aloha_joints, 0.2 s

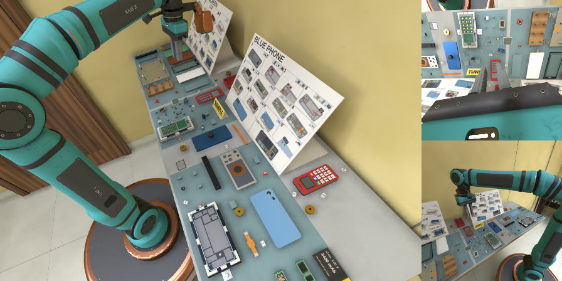R joints -61 -5 96 4 98 26, 295 448 250, -14 -10 -98, -57 82 0, 22. Camera 496 -282 646, -13 62 -77, 99 2 -15
[-1.057, -0.094, 1.682, 0.074, 1.711, 0.460, 0.20]

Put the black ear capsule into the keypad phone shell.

[-1.116, -0.147, 1.859, 0.054, 1.509, 0.562, 0.20]
